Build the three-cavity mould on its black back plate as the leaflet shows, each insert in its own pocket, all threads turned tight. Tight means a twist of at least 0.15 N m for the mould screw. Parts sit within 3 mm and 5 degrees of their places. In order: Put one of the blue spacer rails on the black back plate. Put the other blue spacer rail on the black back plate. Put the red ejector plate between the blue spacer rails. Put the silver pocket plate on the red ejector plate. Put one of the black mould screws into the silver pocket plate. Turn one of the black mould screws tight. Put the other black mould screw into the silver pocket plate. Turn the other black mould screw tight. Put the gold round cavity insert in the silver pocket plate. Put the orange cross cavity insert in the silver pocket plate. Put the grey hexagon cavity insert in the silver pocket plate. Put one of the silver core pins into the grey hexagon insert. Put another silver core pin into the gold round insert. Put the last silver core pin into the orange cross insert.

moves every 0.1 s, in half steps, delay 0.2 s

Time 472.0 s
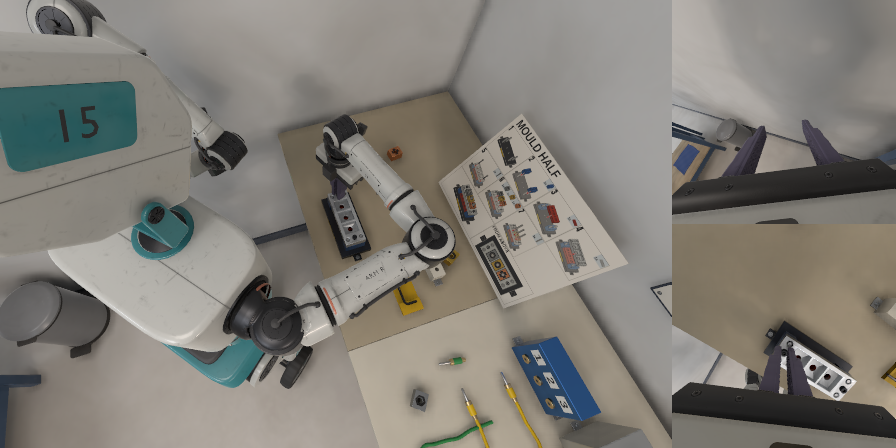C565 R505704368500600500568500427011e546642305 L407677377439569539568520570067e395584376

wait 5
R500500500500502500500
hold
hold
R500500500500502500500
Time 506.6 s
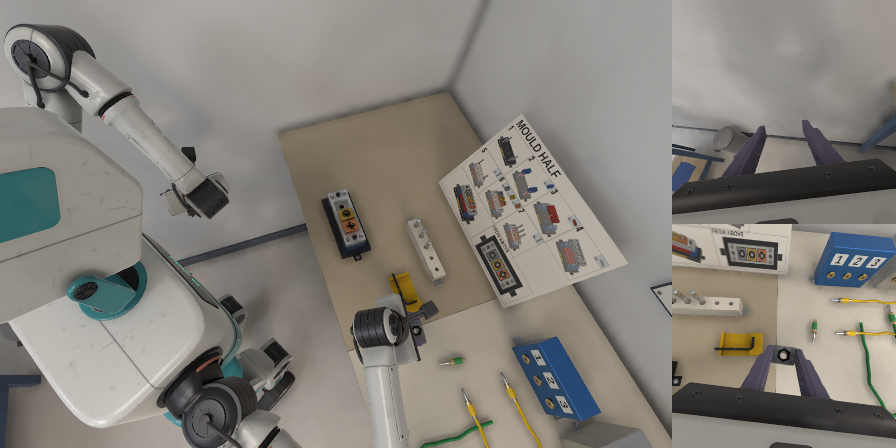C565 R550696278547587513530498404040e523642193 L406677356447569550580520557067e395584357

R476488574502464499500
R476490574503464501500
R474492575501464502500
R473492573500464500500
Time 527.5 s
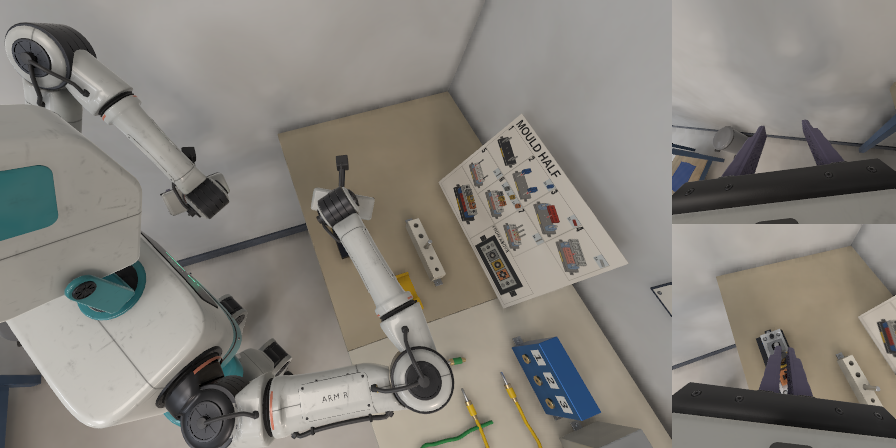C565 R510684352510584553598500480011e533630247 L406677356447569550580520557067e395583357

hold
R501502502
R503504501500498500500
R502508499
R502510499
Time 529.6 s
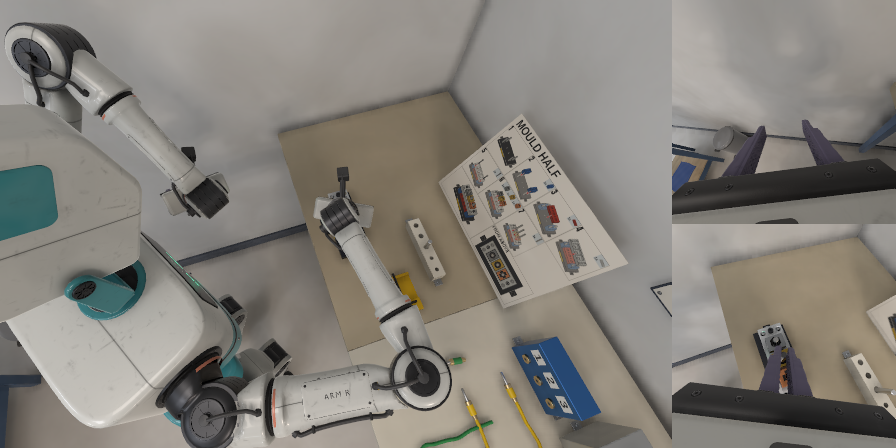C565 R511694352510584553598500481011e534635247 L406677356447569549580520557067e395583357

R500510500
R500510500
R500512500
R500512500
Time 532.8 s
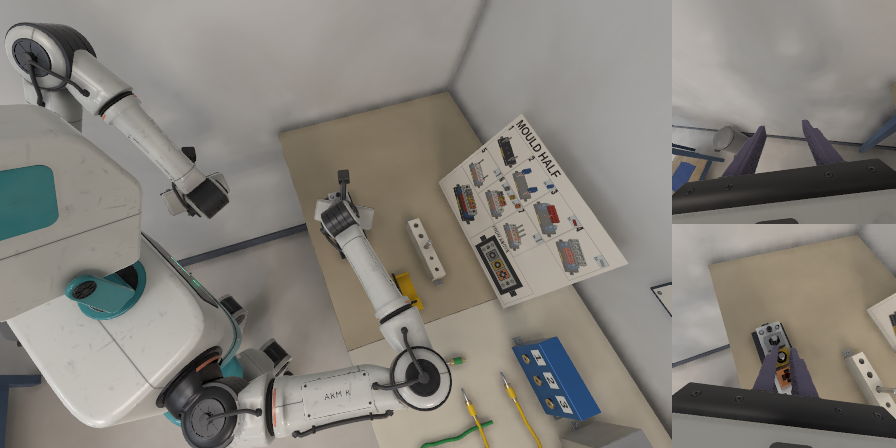C565 R515693350512584552597500477021e534635246 L406677356447569549580520557067e395583357

R596492467498526501500
R601494464499526498500e502494461
R601498464499526498500
R599500465500528500500
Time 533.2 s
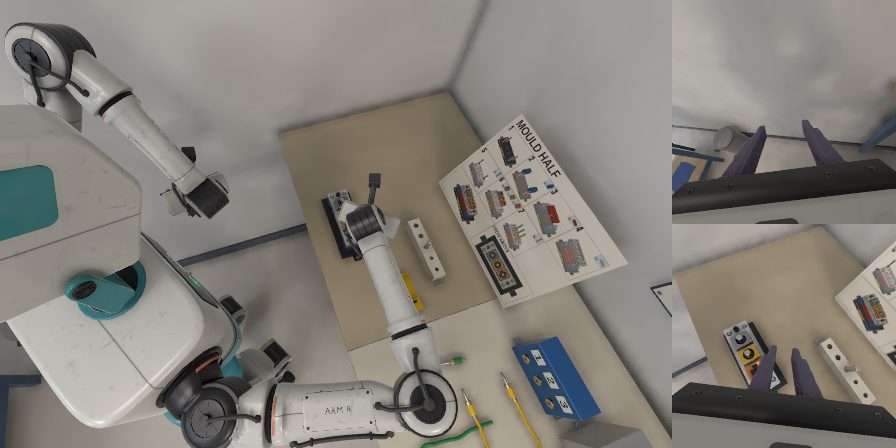C565 R536691343522585549591500459028e535634237 L406677356447569549580520557067e395583357

R599502465498528501500
R599504465497526499500
R596508467499526498500
R578512472500522500500
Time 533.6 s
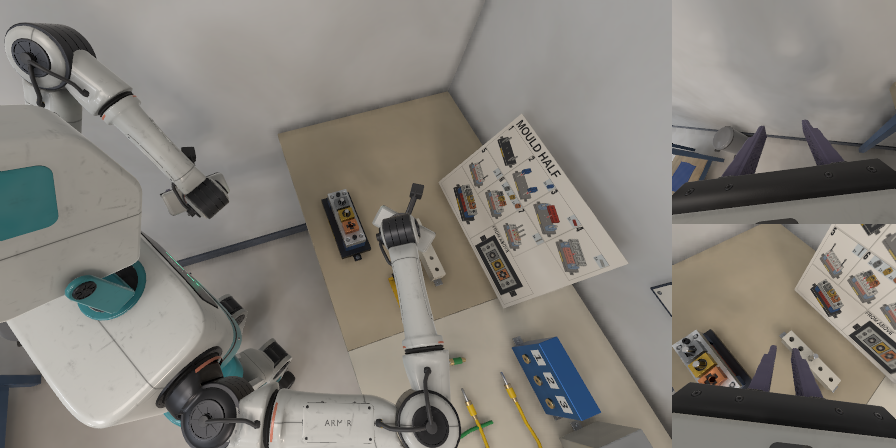C565 R558692335531585542581500441028e535636232 L406677356447569550580520557067e395583357

R555514480500516500500
R528514489
R508514498e499494498
Re499492498
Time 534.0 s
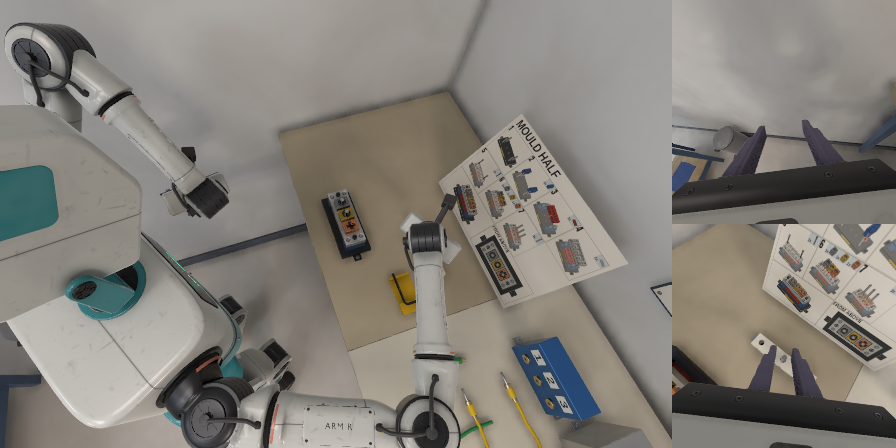C565 R568695331534585539575500434028e535637230 L406677356447569550580520557067e395583357

R498502501
hold
hold
hold
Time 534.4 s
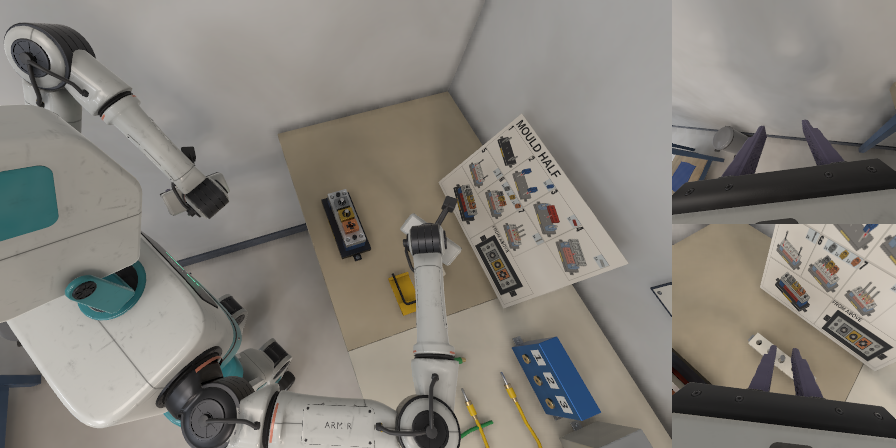C565 R568696331535585539575500434028e535636230 L406677356447569549580520557067e395583357

R500506500
R500514500
R500516500
R498518501
R497524499
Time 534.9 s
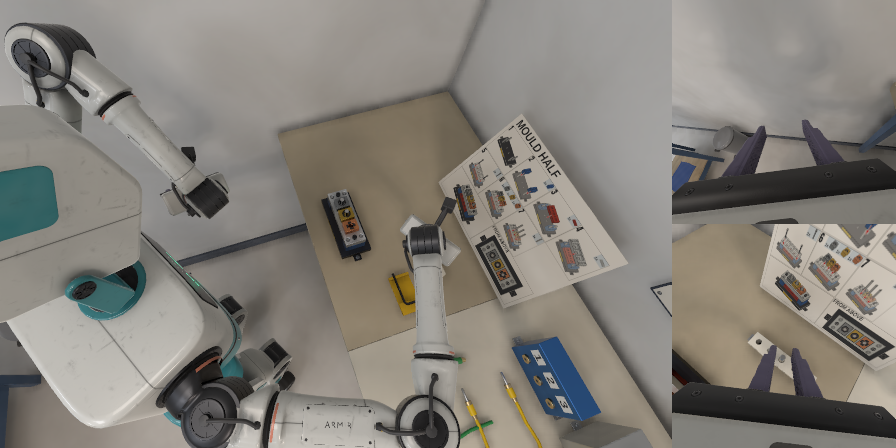C565 R568698331535585539575500434028e535637230 L406677356447569549580520557067e395583357

R500530500500500500472
R500522500
R500512500
hold
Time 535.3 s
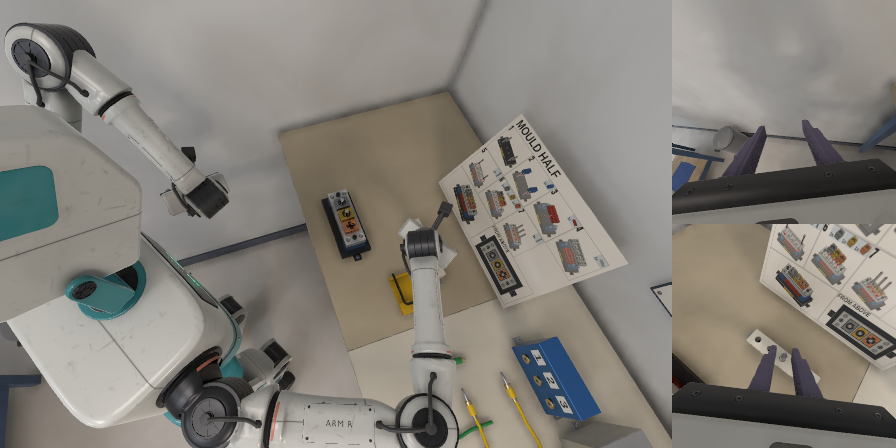C565 R568704331535585539575500434013e535639231 L406677356447569550580520557067e395583357

hold
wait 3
R500490500
R500474500
R501456502
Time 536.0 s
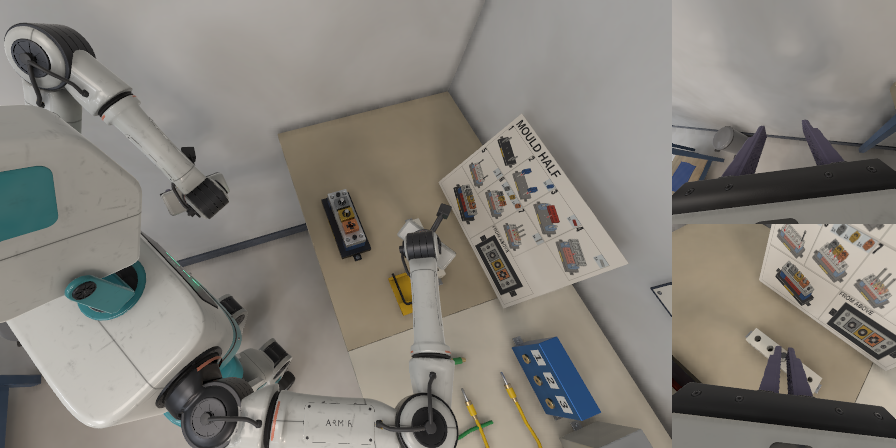C565 R568703331535585539575500434011e535639231 L406677356447569549580520557067e395583357

R496446502
R480436504
R459436508
R435444514
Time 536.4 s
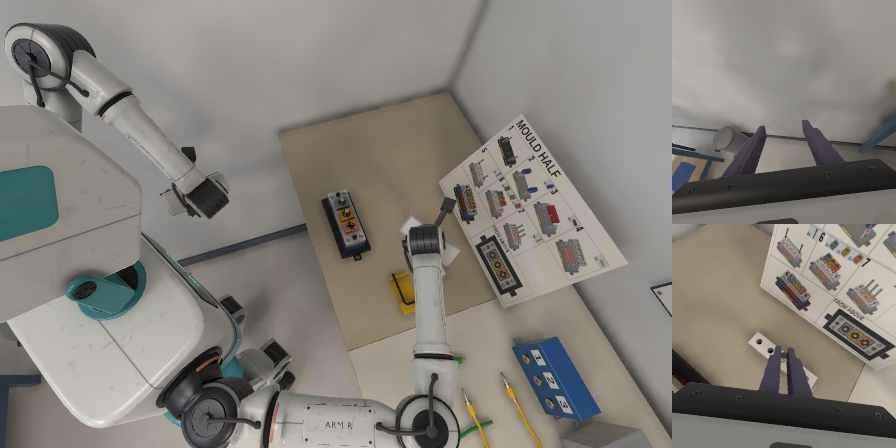C565 R567694331535585539575500434011e535636230 L406677356447569549579520557067e395583357

R415458518
R405472521e497474524
R403480522
R402486520
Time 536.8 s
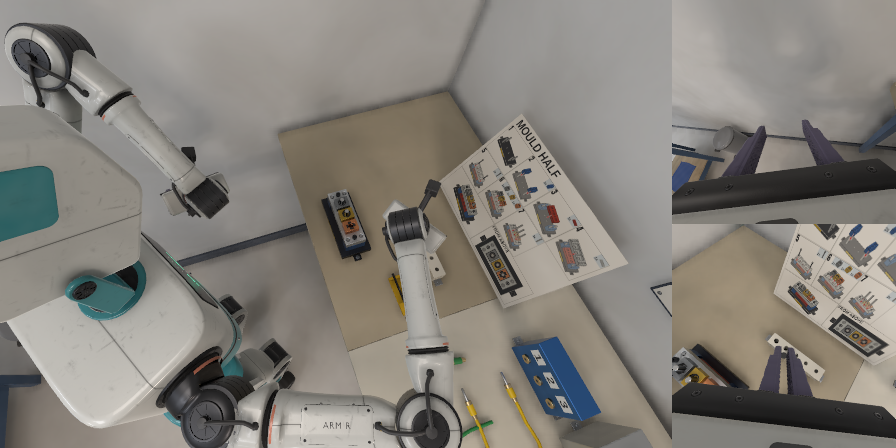C565 R552683335535585539575500434011e534630235 L406677356447569549579520557067e395583357

R400492521
R400496521
R404500520
R423508516
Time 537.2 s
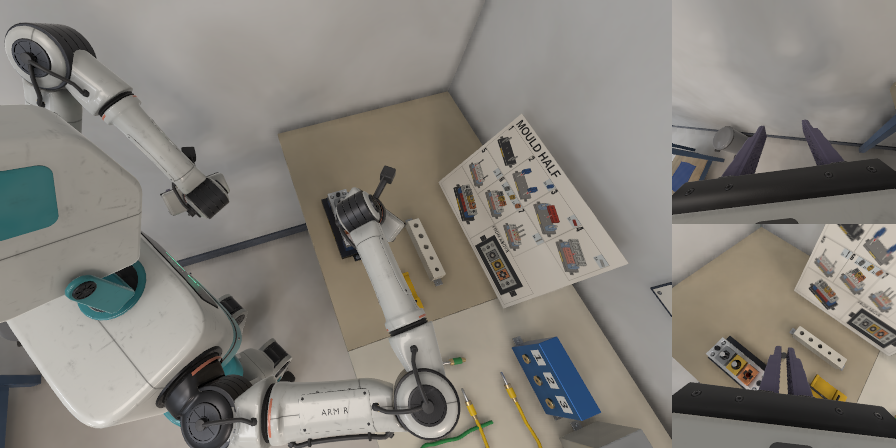C565 R527680340535585539575500434011e533627245 L406677356447569549579520557067e395583357

R445514511e490492537
R472516506e494496519
R492512502
R500508500
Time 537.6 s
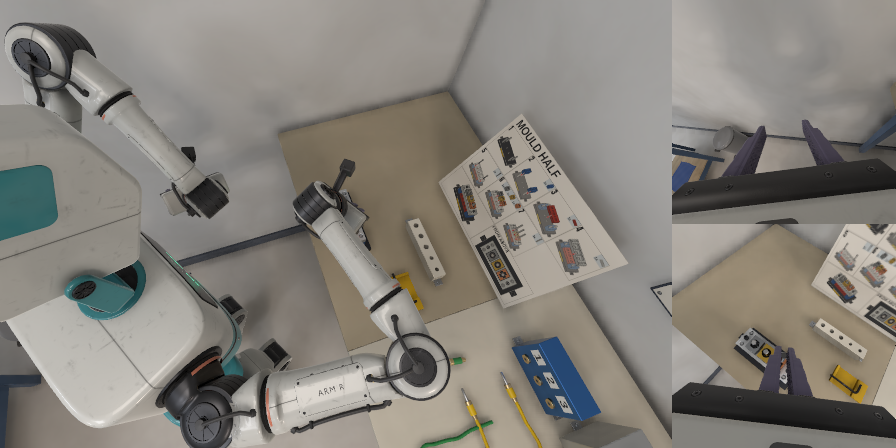C565 R515682343535585539575500434011e531625253 L406677356447569549580520557067e395583357

R502504499
hold
hold
R500500500
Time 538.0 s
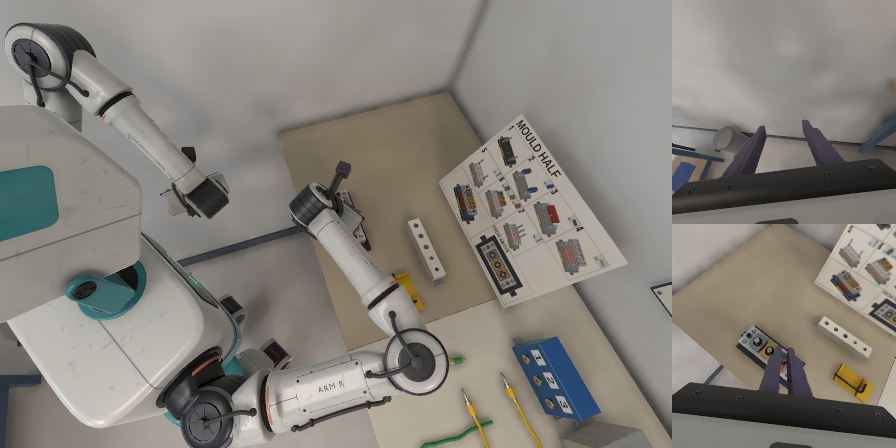C565 R514684343535585539575500434011e531626253 L406677356447569550580520557067e395583357

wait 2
R499502498502500499500
R499504498
R499508498
R500510500
R500510500
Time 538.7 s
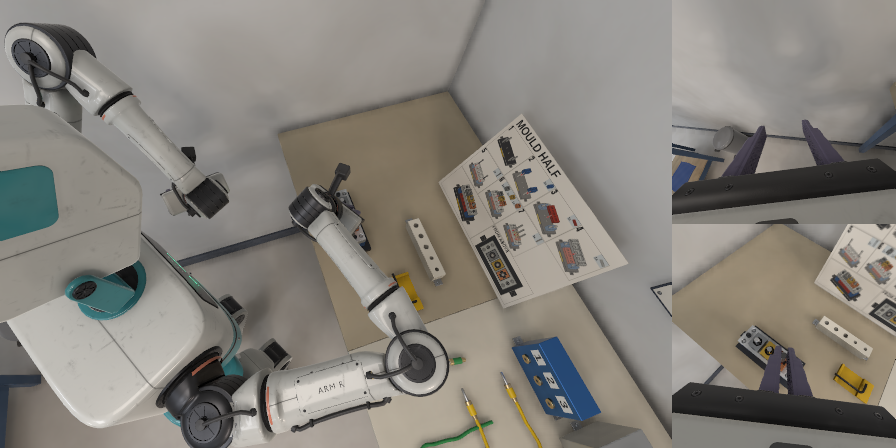C565 R514685343535585540575500434011e532626253 L406677356447569549580520557067e395583357

R500512500
R500512500
R500512500
R500512500
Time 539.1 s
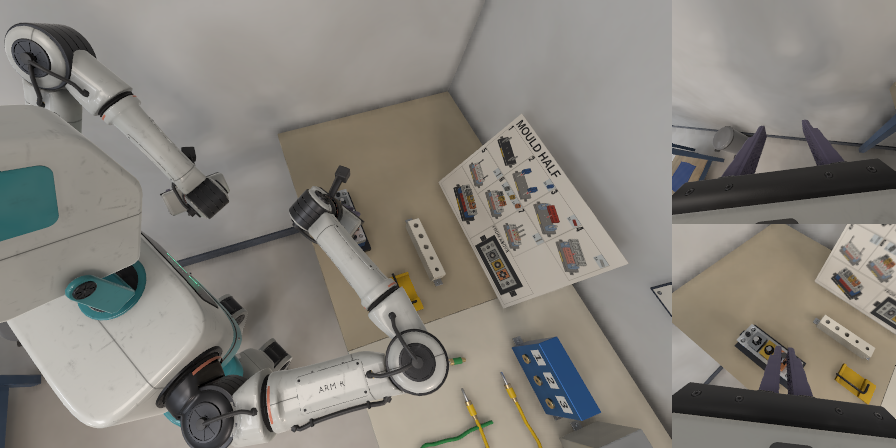C565 R514687343535585540575500434011e532627253 L406677356447569549580520557067e395583357

R500510500
R500510500
R500510500
R500512500
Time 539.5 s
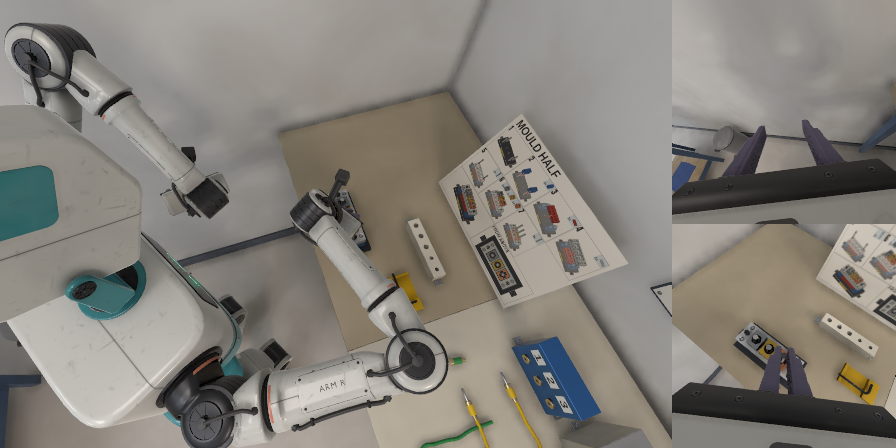C565 R514690343535585540575500434011e532629253 L406677356447569549580520557067e395583357

R500512500
R500510500
R500510500
R500512500
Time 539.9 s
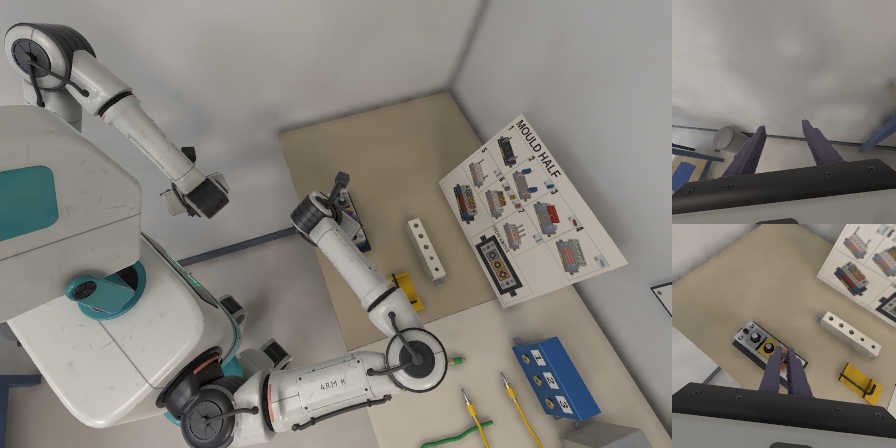C565 R514692343535585540575500434011e532630253 L406677356447569549580520557067e395583357

R500512500
R500510500
R500510500
R500512500
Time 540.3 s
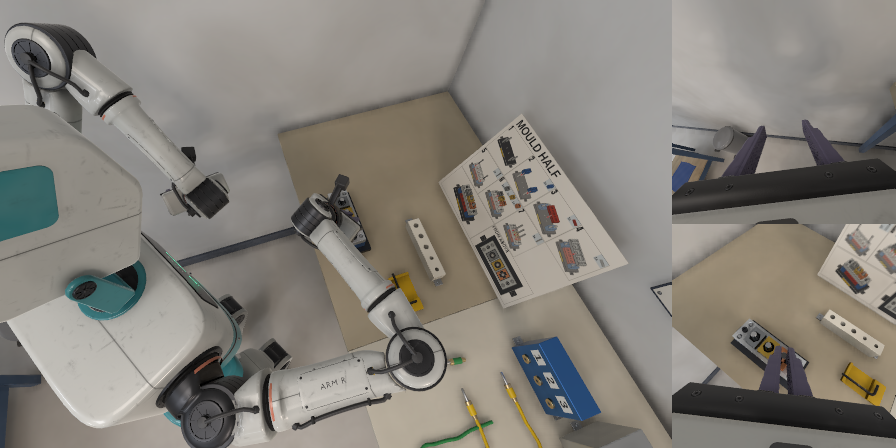C565 R514695343535585540575500434011e532631254 L406677356447569549580520557067e395583357

R500512500
R500510500
R500510500
R500510500
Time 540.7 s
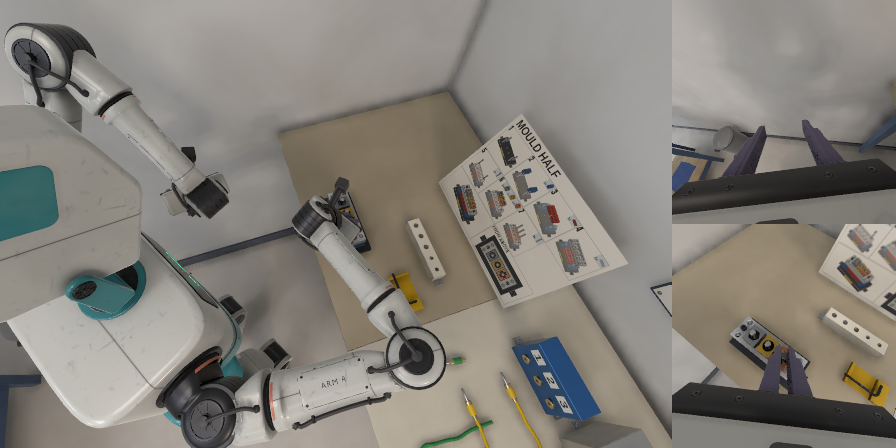C565 R514697343535585540575500434011e532633254 L406677356447569549580520557067e395583357

R500510500
R500512500
R500510500
hold
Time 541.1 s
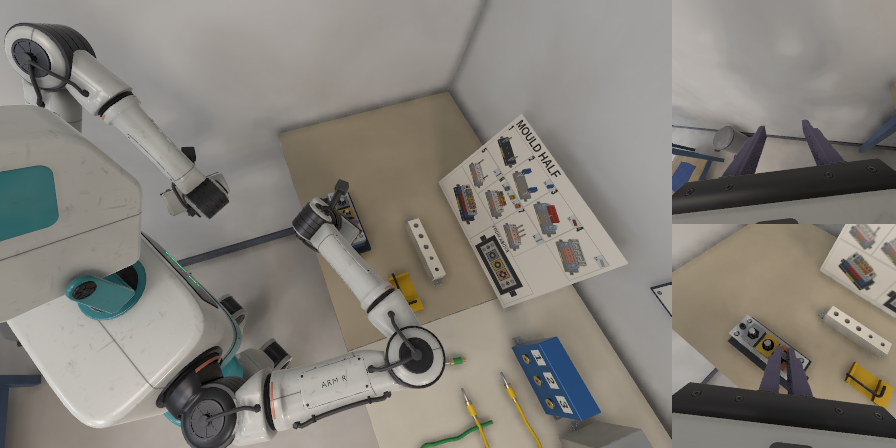C565 R514699343535585540575500434011e532634254 L406677356447569550580520557067e395583357

hold
R501500502500500500500
hold
hold
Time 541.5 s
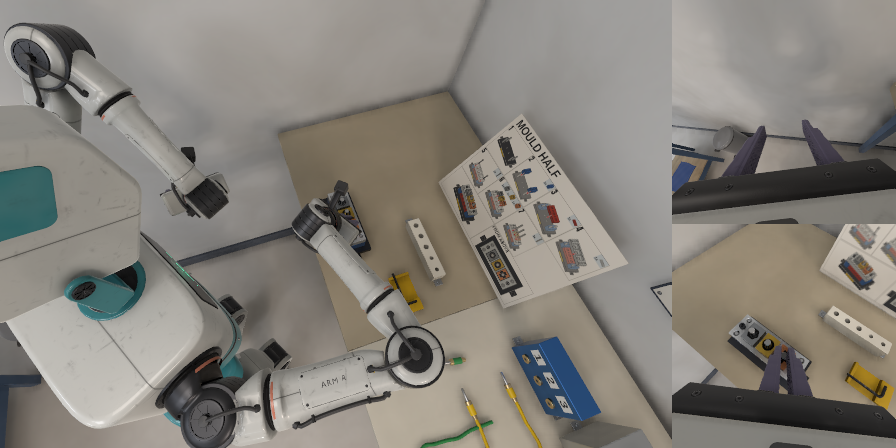C565 R514699343535585540575500434011e532634254 L406677356447569550580520557067e395583357

hold
R500500500
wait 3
R500500500500500500510
R500504500
R502506499
R502506499499500503500
hold
R500500500500500500500
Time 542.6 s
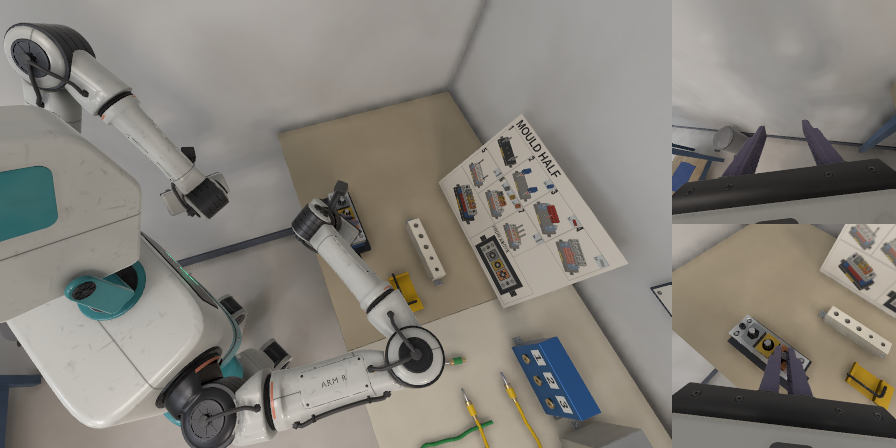C565 R514700343535585540575500434021e533634254 L406677356447569550580520557067e395583357

hold
hold
hold
R500478500
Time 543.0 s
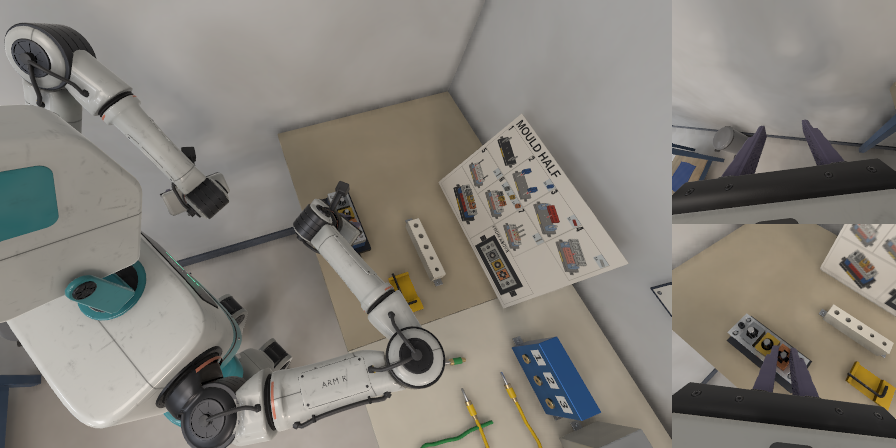C565 R514700343535585540575500434021e533634254 L406677356447569549580520557067e395583357

R500456500
R499440498
R498432496
R496422493
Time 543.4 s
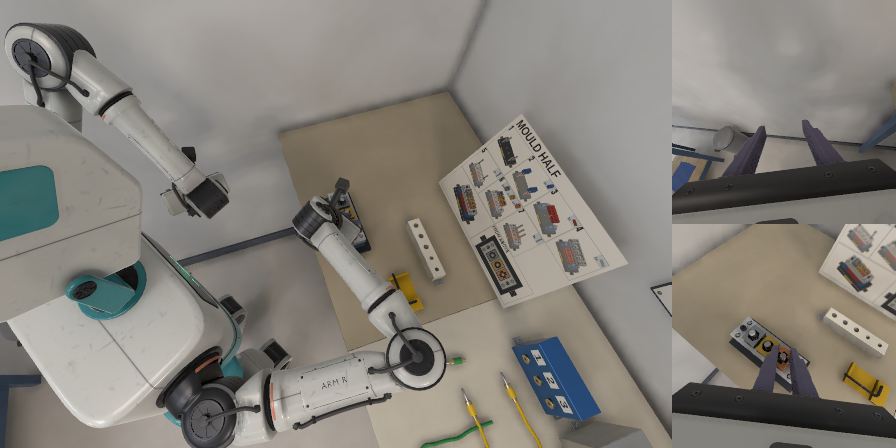C565 R514694343535585540575501434021e532631253 L406677356447569549579520557067e395583357

R492416486e493456488
R486416474e492454481
R480422463
R479444457
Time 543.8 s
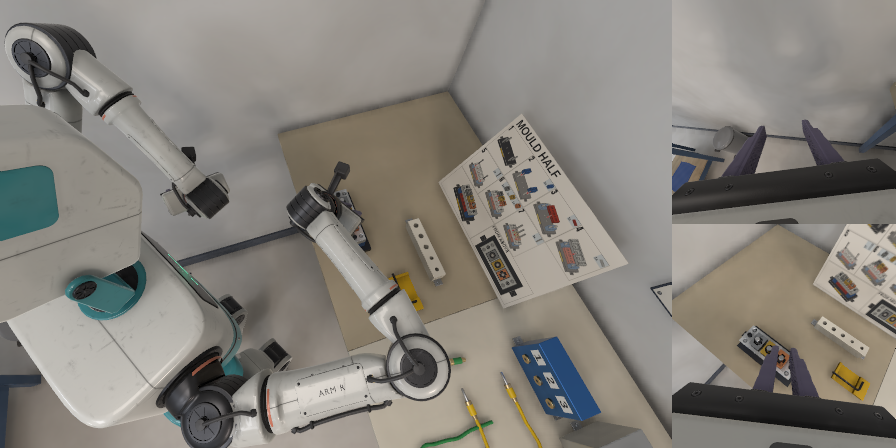C565 R512674339535585540575501434021e531622250 L406677356447569549579520557067e395583357

R480468458
R485488467
R490496481
R495500491
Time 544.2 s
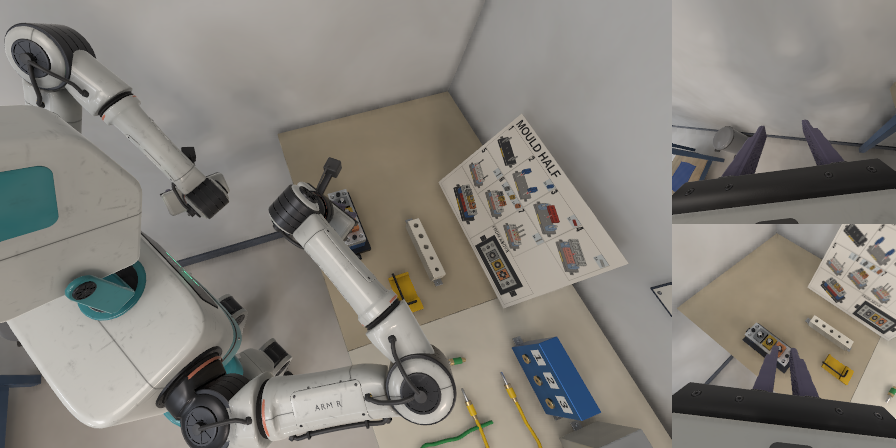C565 R509665331535585540575501434021e531618245 L406677356447569549579520557067e395583357

hold
hold
hold
hold
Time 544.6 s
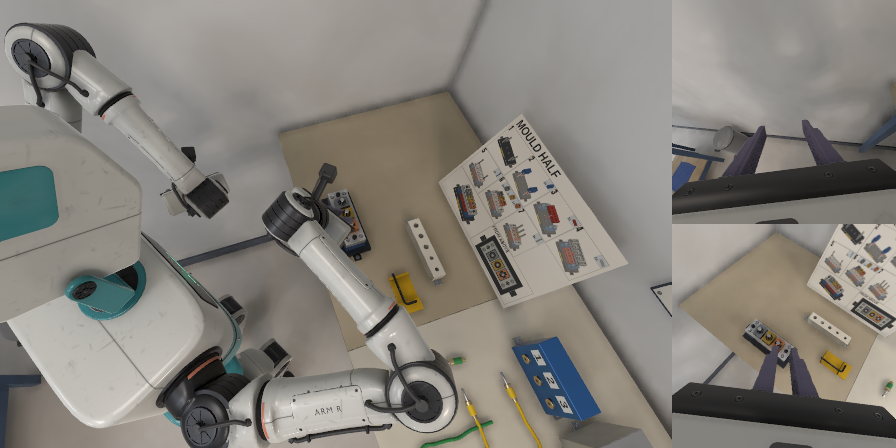C565 R508665329535585540575501434021e531618245 L406677356447569549580520557067e395583357

hold
hold
hold
hold
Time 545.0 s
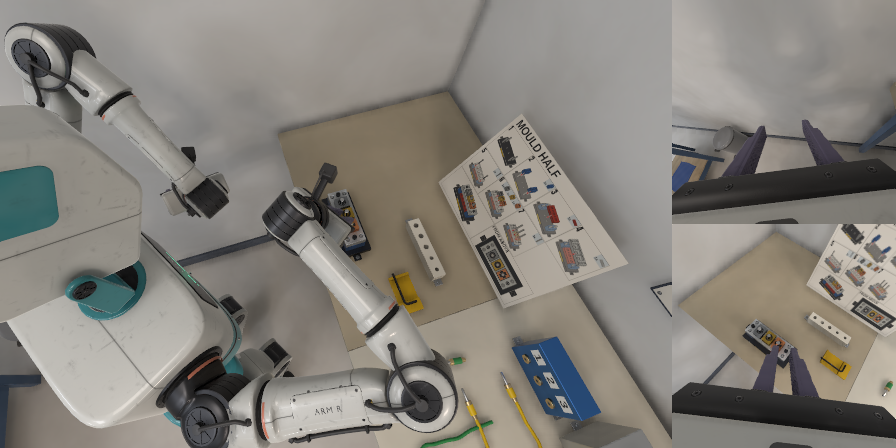C565 R508665329535585540575500434021e531618245 L406677356447569549580520557067e395583357

hold
hold
hold
hold
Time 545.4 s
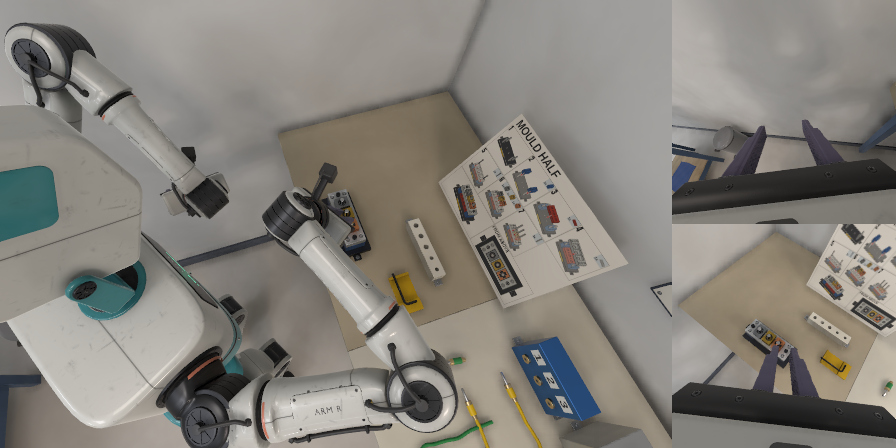C565 R508665330535585540575500434021e531618245 L406677356447569549580520557067e395583357

done
